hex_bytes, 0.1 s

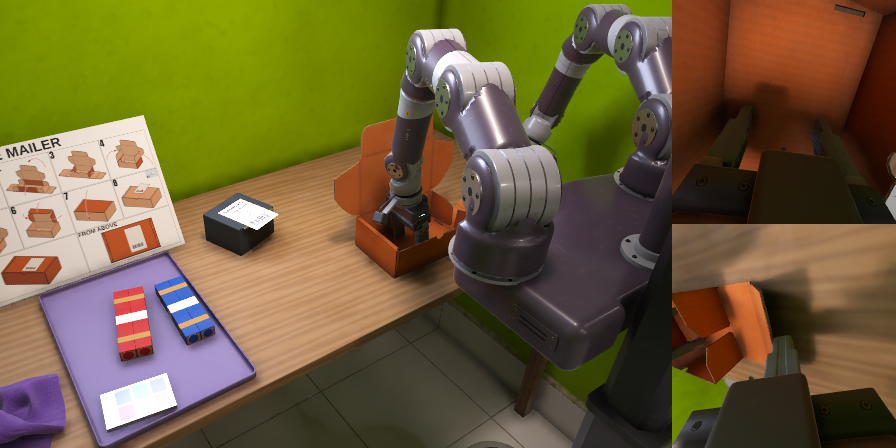R 414 732 1227, -44 87 -23, 72 49 49, 0. L 187 773 1076, 17 98 12, 57 0 -82, 70. Base. Camera 790, 1 56 83, 100 -2 0

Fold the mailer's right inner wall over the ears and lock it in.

8017697D88608397F6FFC80080080080080080040F800800800
